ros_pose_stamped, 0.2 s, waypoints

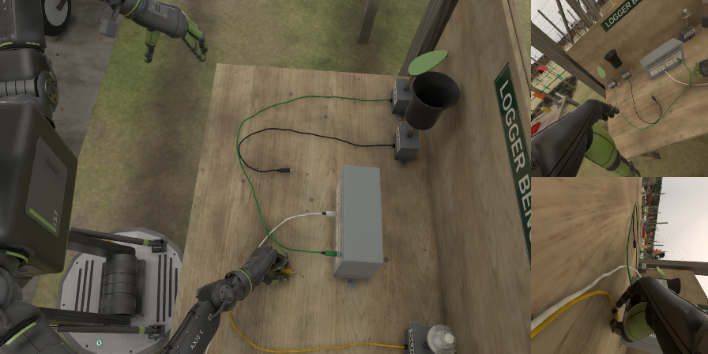R 575 -131 11, 74 -12 -66, 19 98 3, 11, tips 13 28 124, 15 66 125, 7 43 74, -10 40 66, -22 39 59. L 360 271 346, 0 0 -100, -100 0 0, 96, tips 15 12 123, 21 -106 124, 4 -106 125, -13 -107 122, -28 -104 102. Base. Camera 498 -407 1074, 4 45 -89, 100 -8 1
right_pose: {position: {x: 0.5746, y: -0.1314, z: 0.0113}, orientation: {x: 0.092, y: 0.908, z: -0.023, w: 0.409}}
right_gripper: {position: 0.0111}
right_thumb: {thumb_x: 0.0127, thumb_y: 0.0284, thumb_z: 0.1245}
right_index: {index_x: 0.0151, index_y: 0.0657, index_z: 0.1252}
right_middle: {middle_x: 0.0066, middle_y: 0.0434, middle_z: 0.0742}
right_ring: {ring_x: -0.0098, ring_y: 0.0398, ring_z: 0.0658}
right_little: {little_x: -0.0216, little_y: 0.0391, little_z: 0.0594}
left_pose: {position: {x: 0.3603, y: 0.2712, z: 0.3456}, orientation: {x: 0.708, y: -0.707, z: 0.000, w: 0.001}}
left_gripper: {position: 0.0960}
left_thumb: {thumb_x: 0.0150, thumb_y: 0.0120, thumb_z: 0.1231}
left_index: {index_x: 0.0211, index_y: -0.1056, index_z: 0.1242}
left_middle: {middle_x: 0.0040, middle_y: -0.1062, middle_z: 0.1253}
left_ring: {ring_x: -0.0126, ring_y: -0.1069, ring_z: 0.1215}
left_little: {little_x: -0.0282, little_y: -0.1044, little_z: 0.1022}
base: {forward: 0.0000, left: 0.0000, turn_left: 0.000}

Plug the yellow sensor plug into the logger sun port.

right_pose: {position: {x: 0.5744, y: -0.1319, z: 0.0062}, orientation: {x: 0.092, y: 0.909, z: -0.023, w: 0.407}}
right_gripper: {position: 0.0000}
right_thumb: {thumb_x: 0.0156, thumb_y: 0.0342, thumb_z: 0.1244}
right_index: {index_x: 0.0150, index_y: 0.0615, index_z: 0.1252}
right_middle: {middle_x: 0.0066, middle_y: 0.0434, middle_z: 0.0729}
right_ring: {ring_x: -0.0098, ring_y: 0.0398, ring_z: 0.0649}
right_little: {little_x: -0.0206, little_y: 0.0384, little_z: 0.0589}
left_pose: {position: {x: 0.3612, y: 0.2715, z: 0.3453}, orientation: {x: 0.708, y: -0.707, z: 0.000, w: 0.001}}
base: {forward: -0.0002, left: -0.0003, turn_left: 0.000}
